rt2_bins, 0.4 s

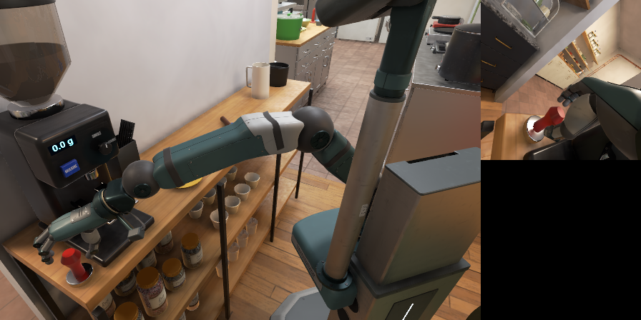R 60 757 56, 9 35 -93, -10 94 34, 57, tips 15 11 125, 21 83 126, 4 84 125. Camera -408 518 554, 80 -23 -56, -28 -96 0

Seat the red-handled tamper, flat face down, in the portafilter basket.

0 128 128 125 128 128 128 99 128 124 128 128 131 128 128 130 128
